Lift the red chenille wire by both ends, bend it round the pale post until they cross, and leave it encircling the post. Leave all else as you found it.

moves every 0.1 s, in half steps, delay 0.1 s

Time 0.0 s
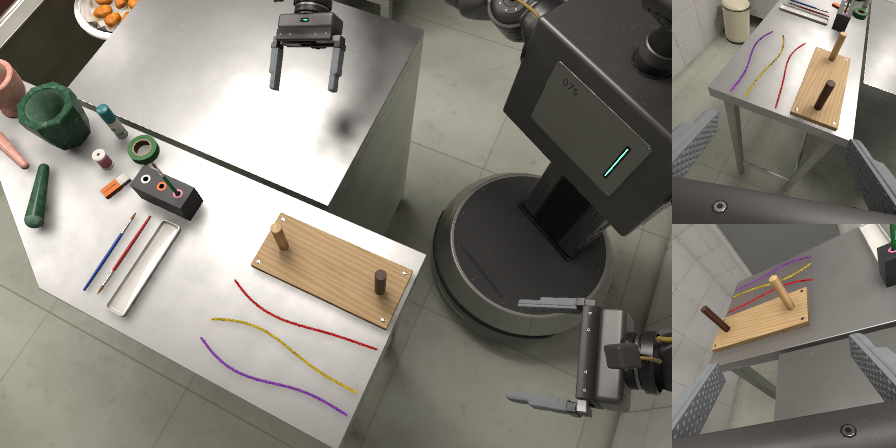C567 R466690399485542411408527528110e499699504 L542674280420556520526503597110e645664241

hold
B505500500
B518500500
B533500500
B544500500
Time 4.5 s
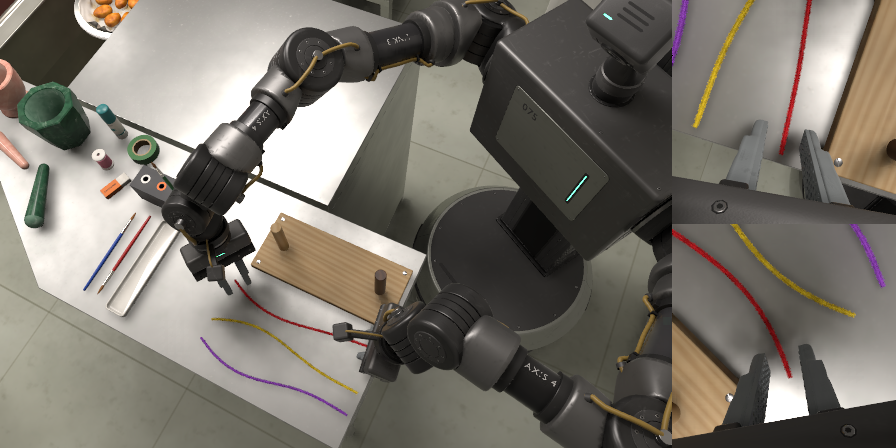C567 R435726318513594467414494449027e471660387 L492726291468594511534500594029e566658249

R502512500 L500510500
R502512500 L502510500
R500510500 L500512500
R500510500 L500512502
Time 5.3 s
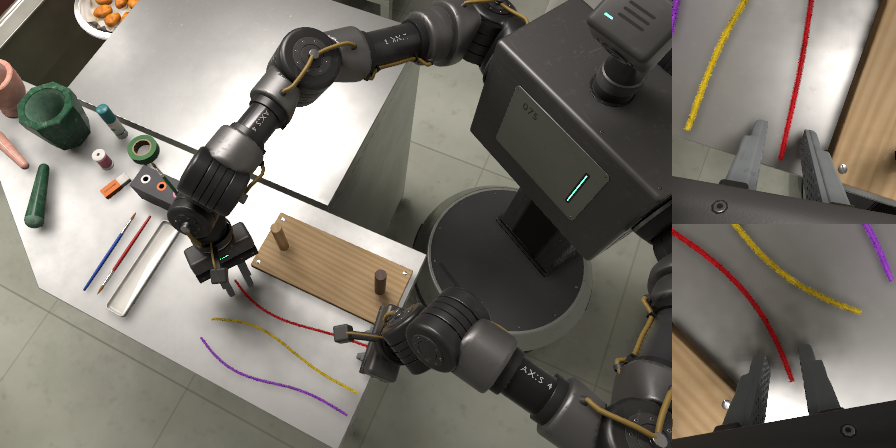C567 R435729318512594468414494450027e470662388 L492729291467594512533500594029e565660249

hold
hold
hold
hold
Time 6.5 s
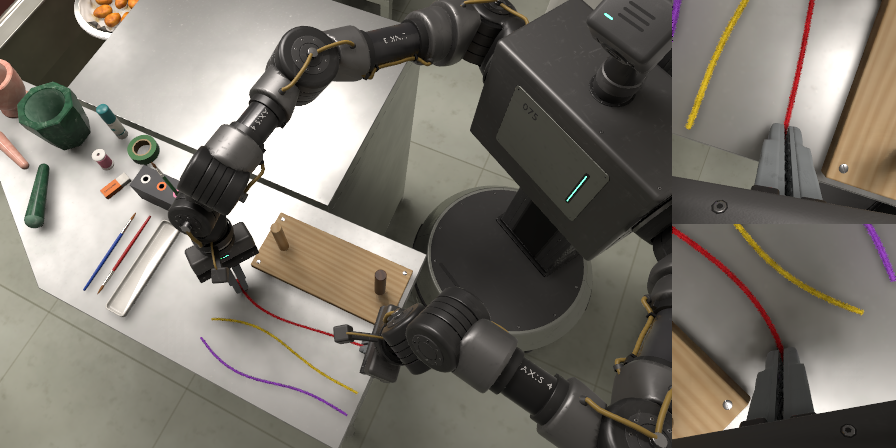C567 R435729318512594467414493450003e469662389 L492729291467594511533500594002e565660249

R498492498 L500494502
R498478498 L500480502
R500458500 L500460500
R502446502 L500448502e509456513
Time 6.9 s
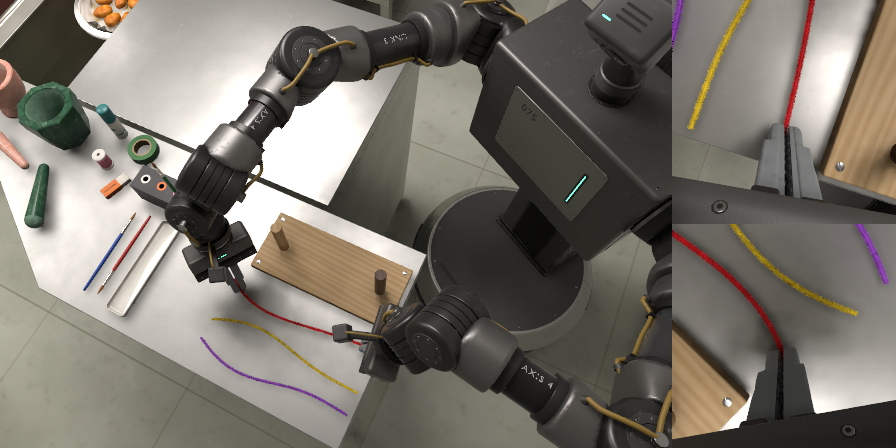C567 R435727318512594467414493450003e470661388 L492727291468594512533499594002e565659249

R502450502 L500450502e513448515
R500462500 L500460500
R500480500 L500478498
hold
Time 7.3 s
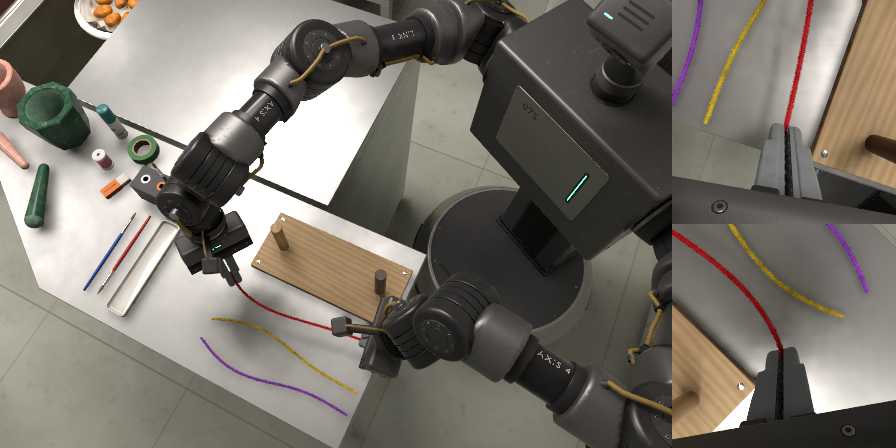C567 R435717318512594467414493450003e473656386 L492718291468594512533500594002e567651251

hold
hold
R501500506502508498500 L496500504
R501500512503518494500 L491500507500498500500
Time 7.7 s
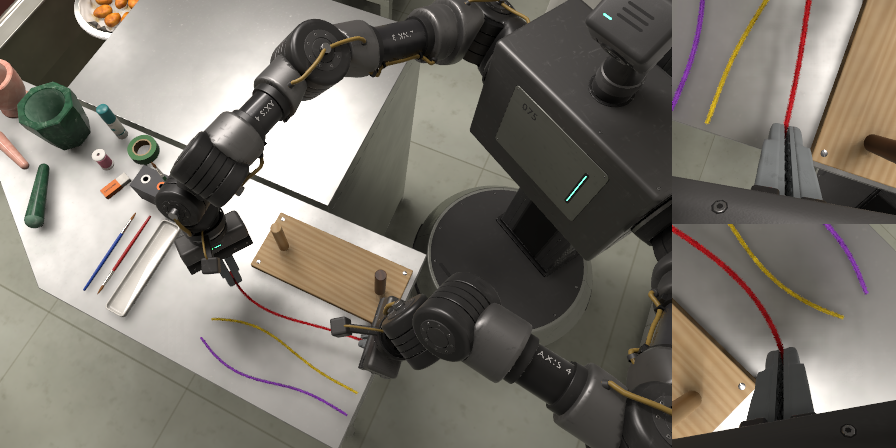C567 R435717318512594467414494450003e474655386 L492717291468594512533499594002e567650252

R502500524503528490500 L483500516502494500500
R505500534503534488500e475494555 L480500524502494500500
R506498544503536488500e473486573 L477498534502494500500
R509496549503536488500e475488573 L478496542502492500500
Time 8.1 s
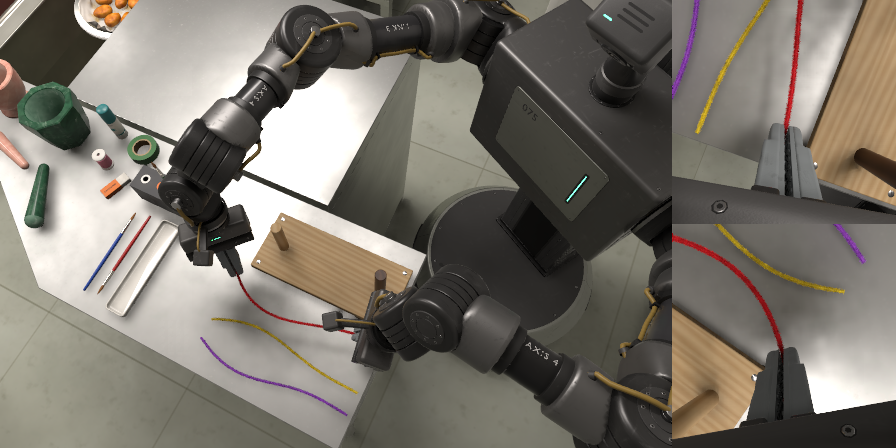C567 R436717323512594467405501469003e471655392 L489717294468594512530498595002e564650254

R511496555505536487500e477492578 L480496548502492502500
R514496559505538487500e479492580 L483496550502492502500
R518496561503538488500e480496582 L487496553502494502500
R524496560503536486500e483502580 L489496555502494502500
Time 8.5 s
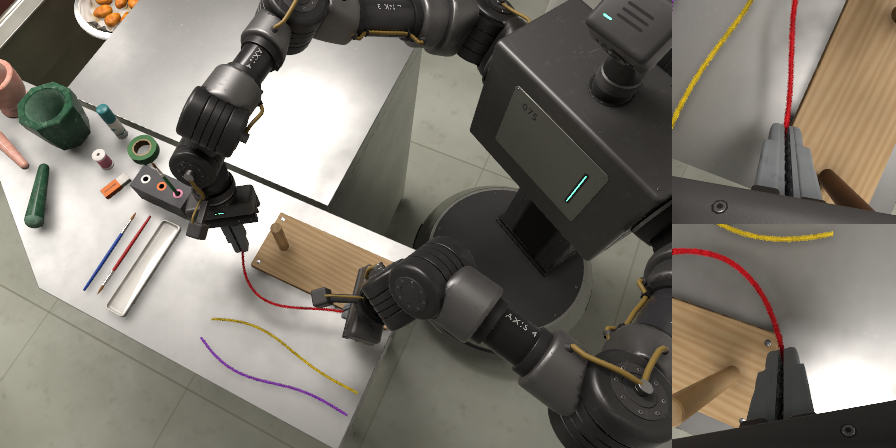C567 R438717334511594467401510495003e466653408 L485717304466594511524497597002e559650260

R528496560503536486500e491496579 L493496557502494502500
R531496557505538487500e495496575 L497498555502492502500
R537496551505538487500e496500569 L503498552502492502500
R543496546503536486500 L507498550502492502500
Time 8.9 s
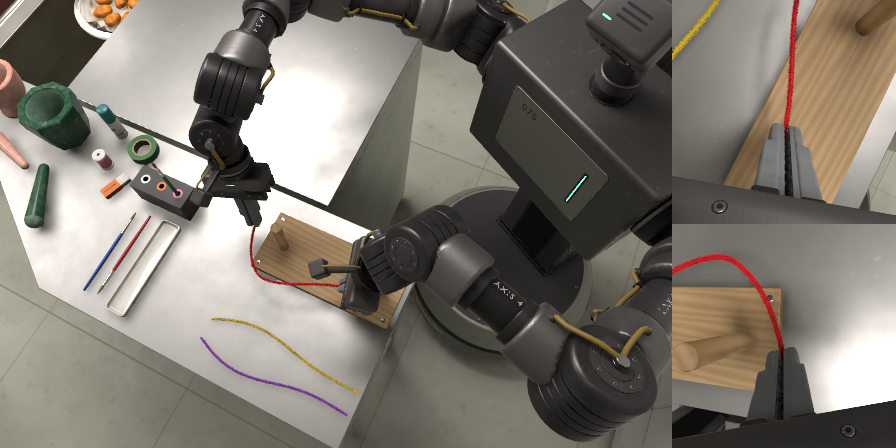C567 R444716346510594466404518522003e463652425 L484716316465593511520496598002e554649266

R544496540503536486500 L510500543502494502500
R545496532503536488500e504498548 L514500539502494502500
R550496521503538488500e508490537 L517500531502492502500
R551496513503538486500e507492528 L520500524502492502500
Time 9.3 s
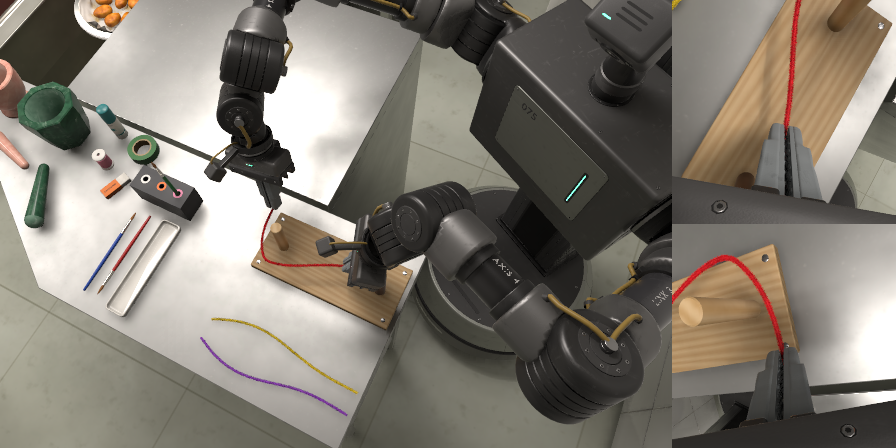C567 R453715354509593465415526546003e463653437 L486716325463592510515495599002e551648270

R549494505503536486500 L520500518502494502500e503488506
R544496500503536486500 L517500514502494502500e507484505
R540498494503538486500 L513500513502492502500e507482507
R537498490503538486500 L511500513502492502500e505484508
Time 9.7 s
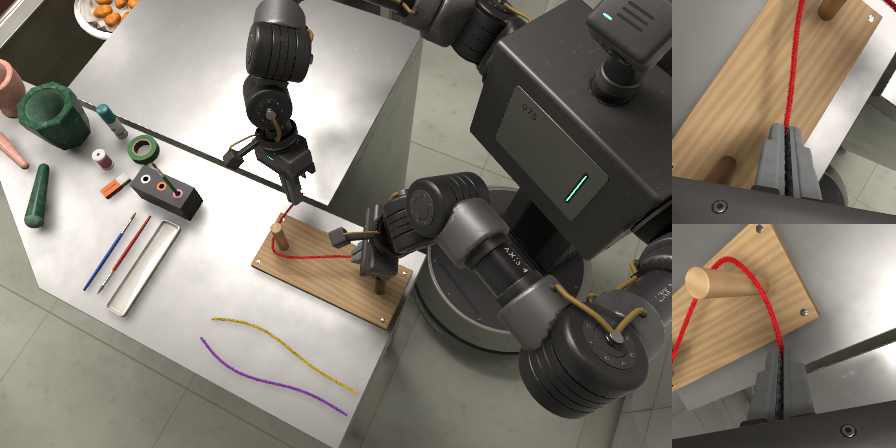C567 R463714355509593464433532567003e464652442 L490716328461592510510494599002e551646272

R531496485503536486500 L507500511504494502500e503488508
R522496482503536486500 L503500510504494500500e499496506
R518500480503536486500 L499500508502492500500
R516500478503536488500 L499500510502492502500
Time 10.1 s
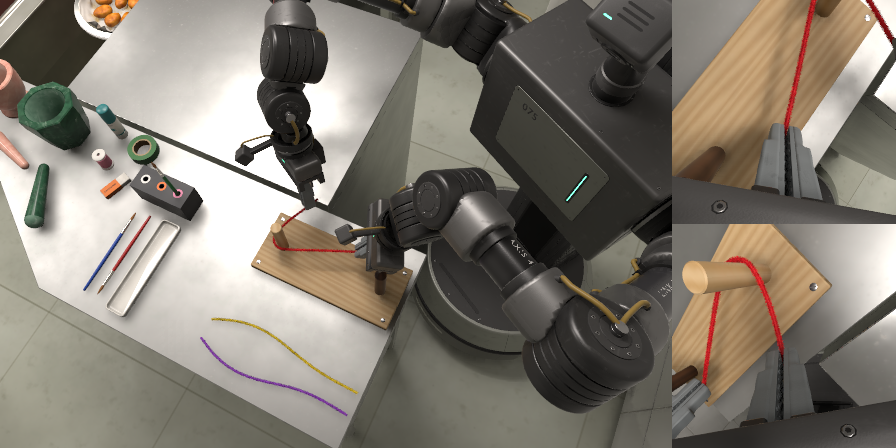C567 R468714352509593464457536583003e464652440 L491716331460591510505491600002e552643273

R514500479503538488500 L499500510502494502500
R514498477503538486500 L499500510502494500500
R512500475503536486500 L499500510502494500500
R508500475503536486500 L499500510504492500500
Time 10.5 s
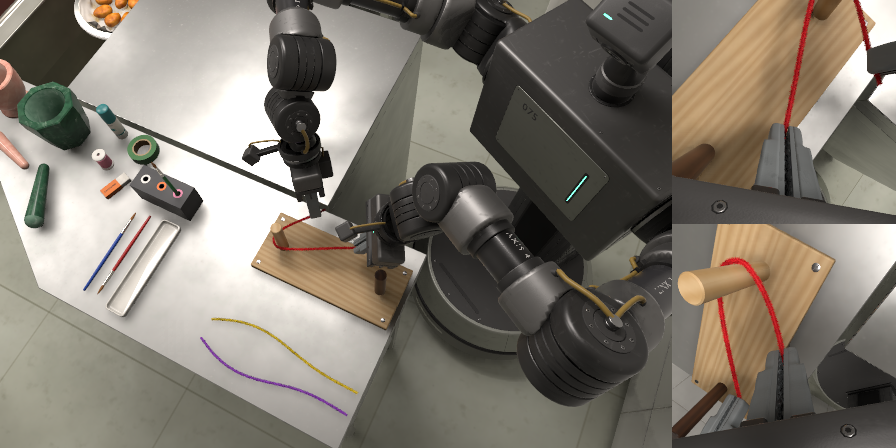C567 R471714347508593463484537591003e463653435 L490716333459591509500490600002e551643275

R506500477503536486500 L499500508504492500500
R506500475503536486500 L497500510504494500500
R504502474503536486500 L497500510502494500500
R502500474503536486500 L497500510502494500500
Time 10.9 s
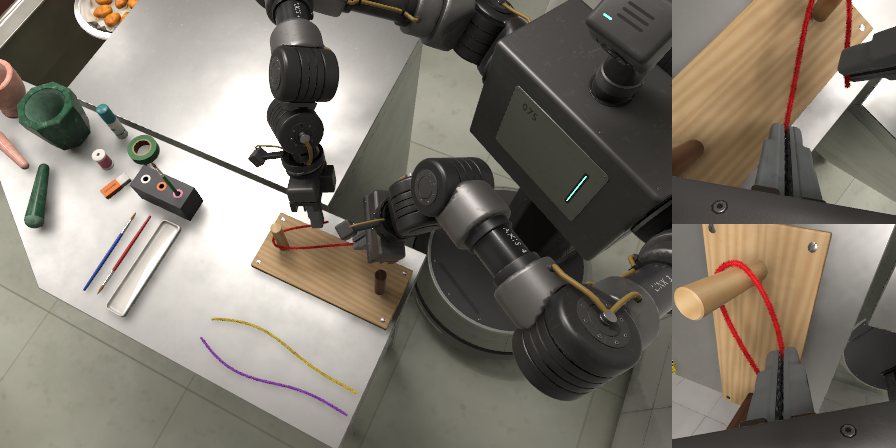C567 R472714342508593463512536593003e463653430 L490716335459591509495487599002e549644277

R502500476503536486500 L497500510504492500500
R500500476503538486500 L499500510504492500500
R498502476503536488500 L499502510504490500500
R494502476503536488500e502500476 L497502510506488499500
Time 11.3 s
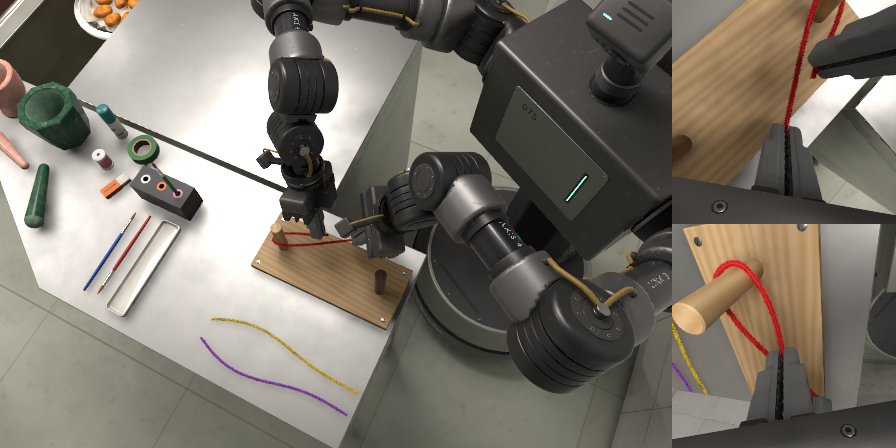C567 R473714337508593463539531587003e463654425 L489716337459591509489485598002e548644278

R492504477503536486500e502500478 L497504510506486499500
R492504477503538486500e502500478 L497504510508486497500
R492506477503536486500e506492481 L497504508508484497500
R490506477503536486500e506490481 L497504508508480497500
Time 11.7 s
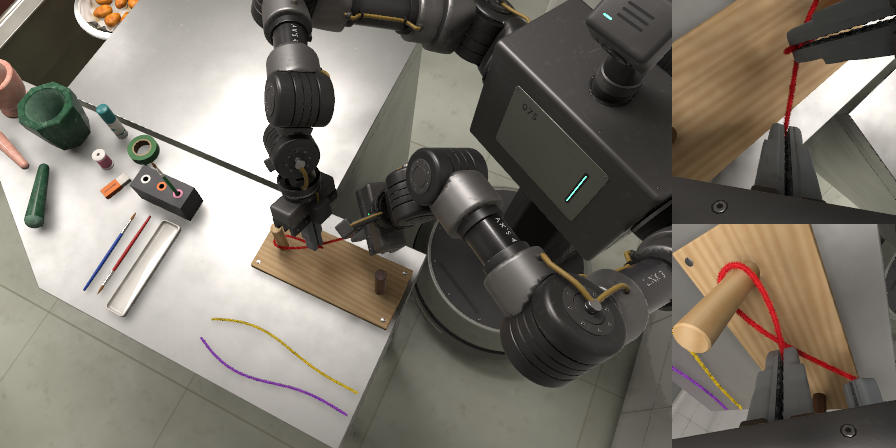C567 R471715332508593463563524574003e463654420 L489717339459591509479481596002e547645280

R488506479503536486500e504496480 L499504508508480499500
R488508481505536487500 L499502510508480499500
R486510481505536487500 L499504510508478499500
R484508481507536487500 L497506510508478497500
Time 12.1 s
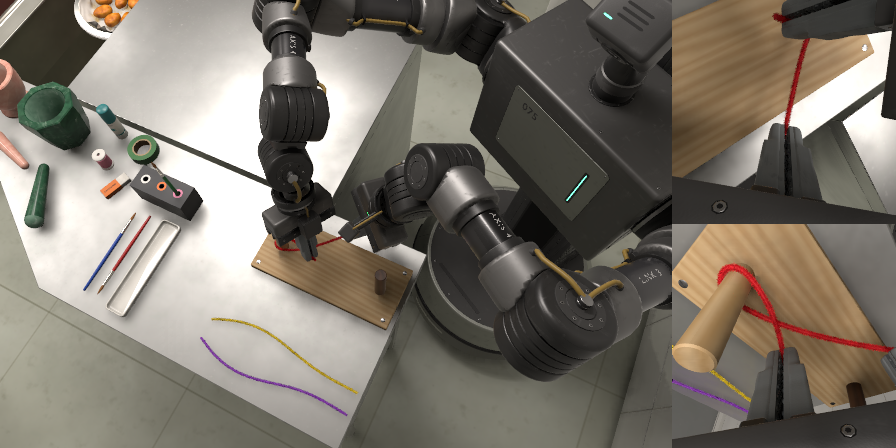C567 R468717328508593464582514555003e464653415 L488718341459591508465476591002e545646282

R482508482507538487500 L497508510508478497500e497494514
R482508484509538489500e509494471 L497510508508480499500e502484520
R483506486509536489500e513484471 L499510508506480499500
R481502486509536491500e513486469 L499510510504480500500
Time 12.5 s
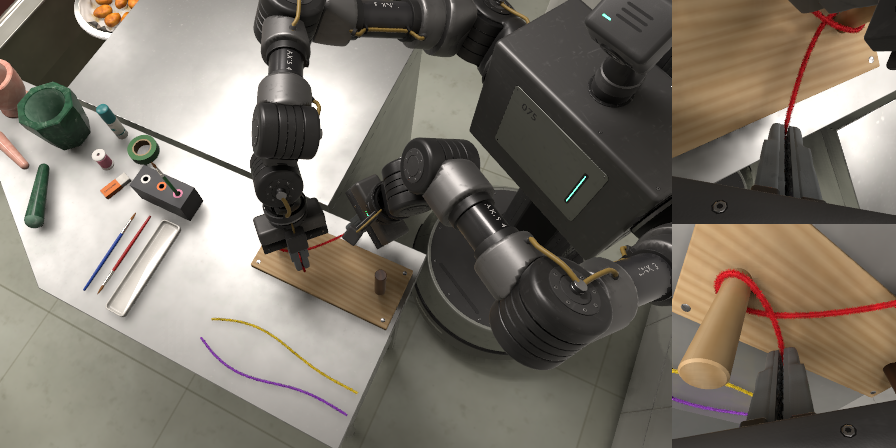C567 R465718325507594468595504532003e465654409 L487720343459591507452471583002e544645285

R479504488509536491500e513490469 L497510510504482500500
R477504490509536491500e515486470 L497510510504484500500
R477502492507536491500e514488475 L497508508504486500500
R479498494507536491500 L497506508502488500500
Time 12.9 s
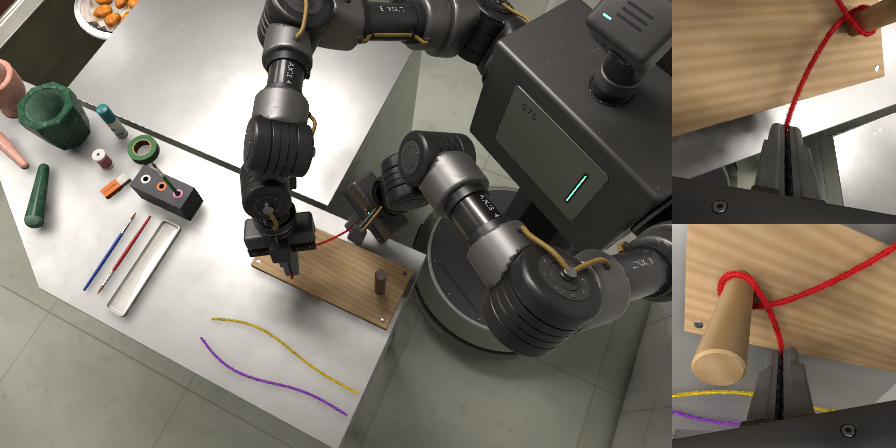C567 R460719322506596472600495506003e468651403 L487722345458591504441469575002e543645289

R484500498505528493500 L499504506502492500500
R488500497502518496500e505496491 L498502504
R494500499500510498500 L500500502500498500500
hold
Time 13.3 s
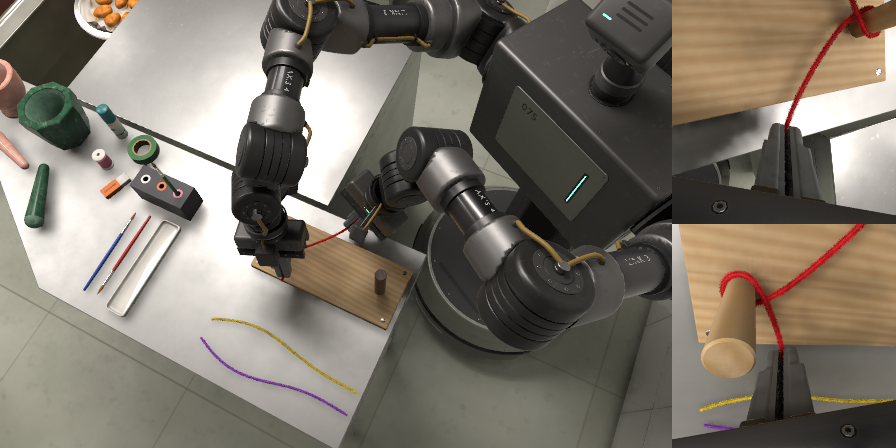C567 R457719322506596474599491488003e470651400 L486723346458591503438469572002e542646290

hold
hold
hold
R500500498500498500540 L500500500500500500540
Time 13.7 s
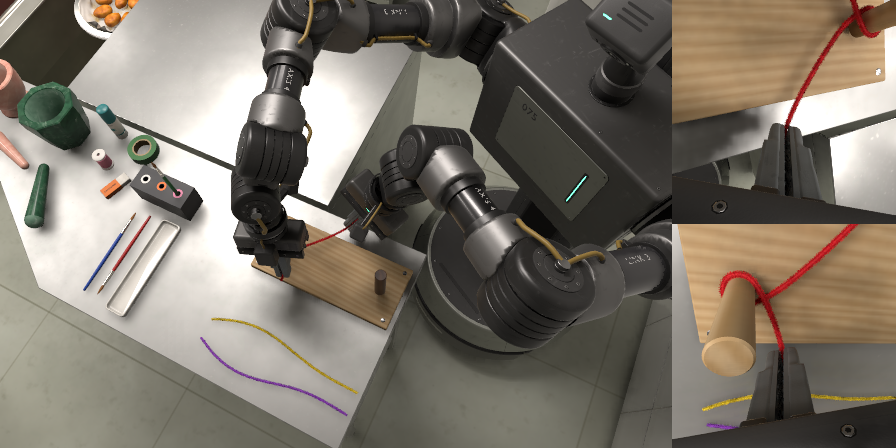C567 R457719322506596474599491487003e470650400 L486723346458591503437469571002e541646291

R500500498500500500540 L500500500500500500540
R502500500500500500540 L500500500500500500540
R502500500500500500540 L500500500500500500540
R500500500500500500536 L500500500500500500530
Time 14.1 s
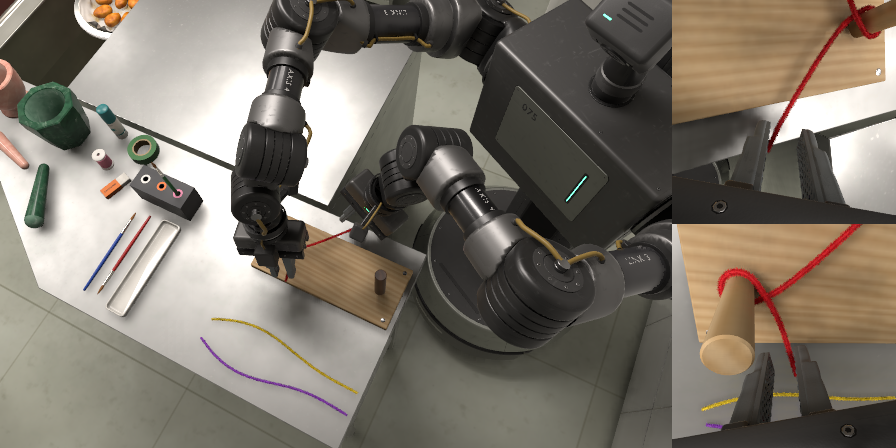C567 R457719321506596474599491488027e470650399 L486723346458591503437469571032e541646291

hold
hold
hold
R500488500 L502488500
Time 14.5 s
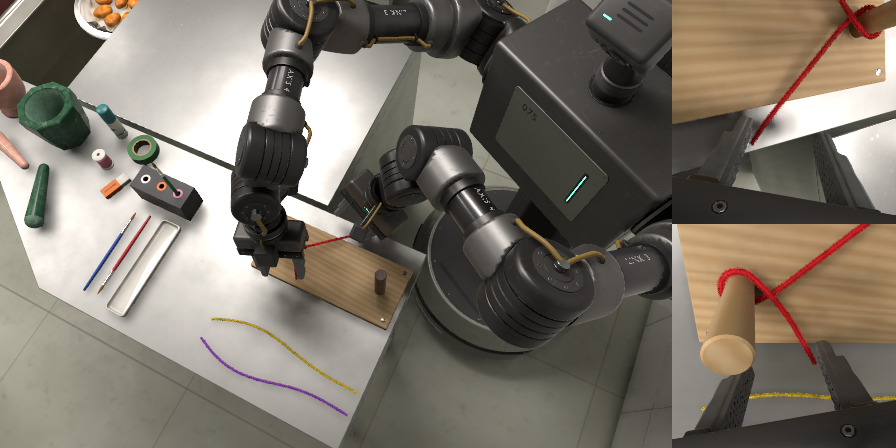C567 R457719321506596474599491488055e470650399 L486723346458591503437469571055e541646291

R500470500 L502468500
R500444502e522456504 L502444500
R503424506e532440501 L504424498e537436509
R501412512e537434507 L511412493e549426505
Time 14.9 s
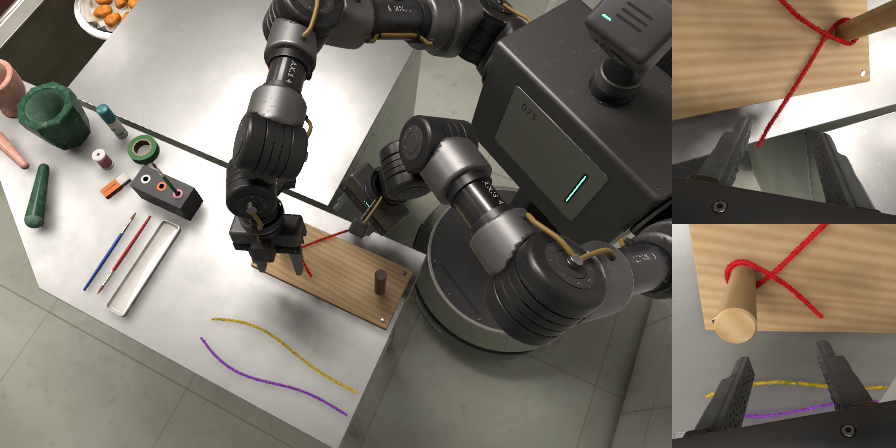C567 R457711322506596474599491488055e472646399 L486715346458591503437469572055e543642291

R500414524e536438517 L523412488e552438493
R494422543e527446534 L536424479e550454477
R490438561e515458553 L551438467e553462463
R489454575e504468568 L562454458e558466452
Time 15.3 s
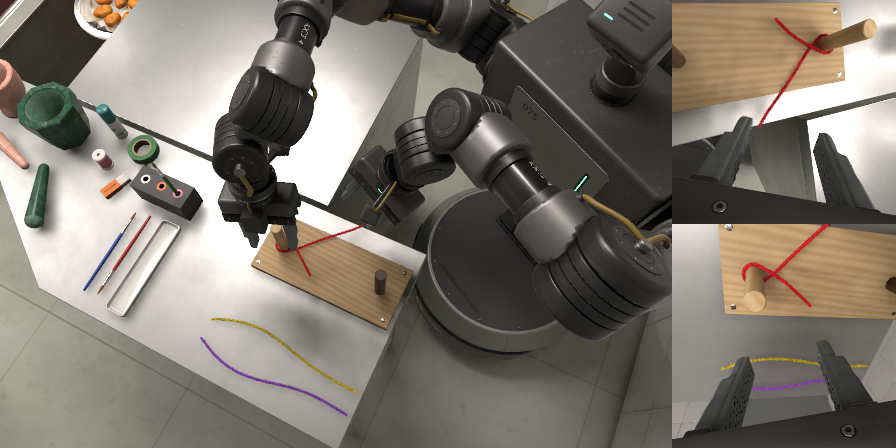C567 R456694328506596474599491488055e479633403 L492698342458591503437469571055e553629290

R490466583e505470580 L570466455e572460451
R493478575e505476572 L565478460e566466458
R495488555 L548488471e545482468
R495494531 L525496484e522494480
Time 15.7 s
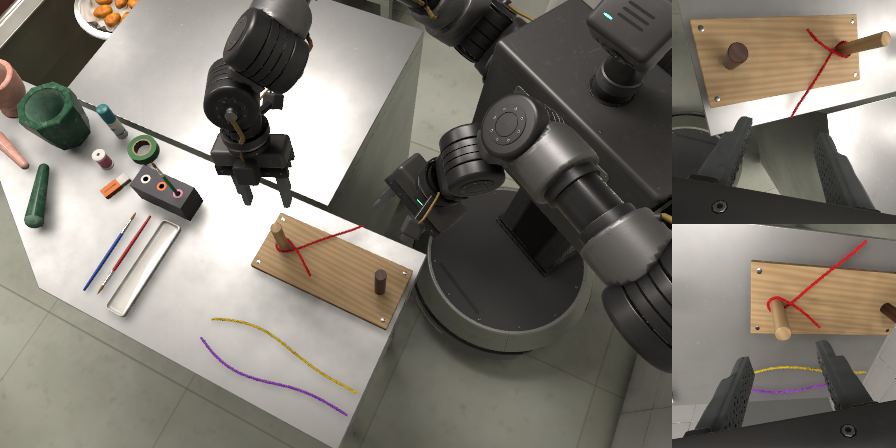C567 R454688344505596474599491488055e480627418 L505691334458591503438468571055e567622281

L507500491
hold
L502500500500500500500
R502500502
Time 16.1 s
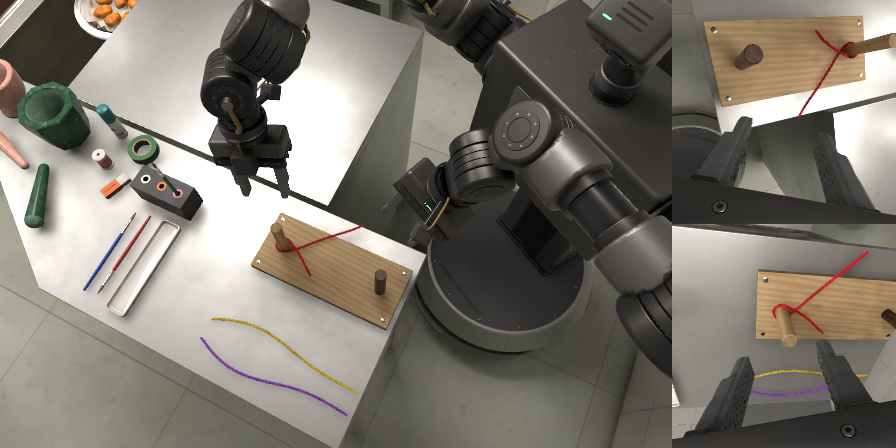C567 R454688346506596474599491488055e480627421 L507691332458591503437469571055e569621279

hold
hold
hold
hold
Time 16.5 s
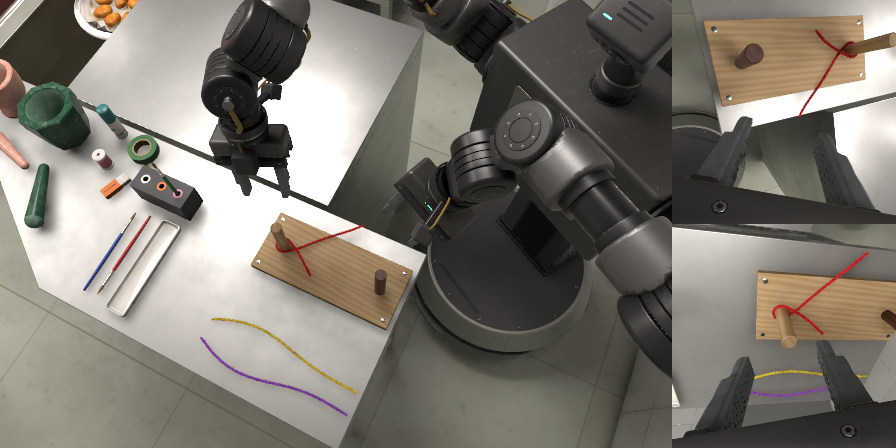C567 R454688346506596474599491488055e480627421 L507691332458591503437469571055e569621278

hold
hold
hold
hold
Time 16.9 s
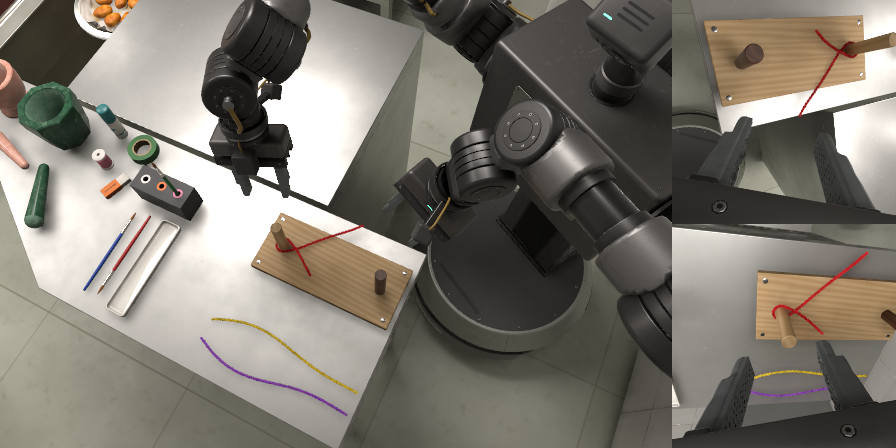C567 R454688346506596474599491488055e480627421 L508691332458591503437469571055e569621278

hold
hold
hold
hold
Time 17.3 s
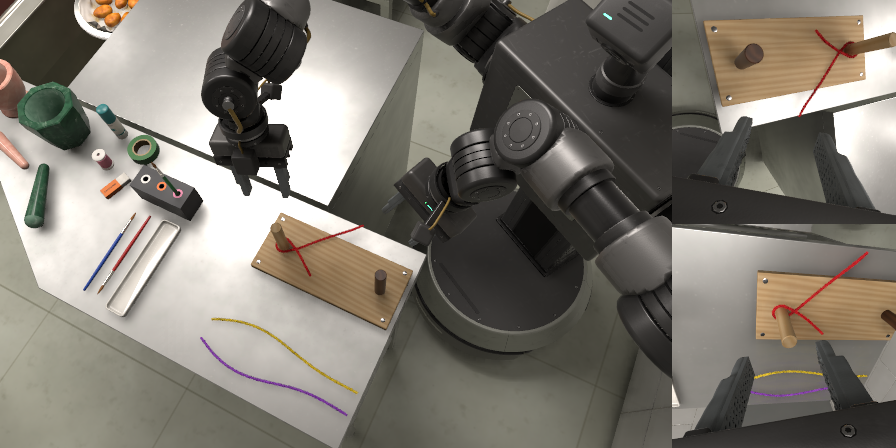C567 R454688346506596474599491488055e480627421 L508691332458591503437469571055e569621278

hold
hold
hold
hold
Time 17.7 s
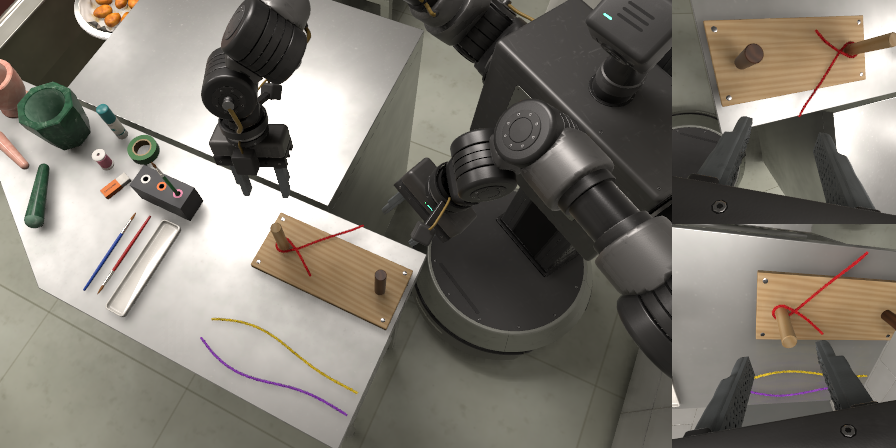C567 R454688346506596474599491488055e480627421 L508691332458591503437469571055e569621278

done
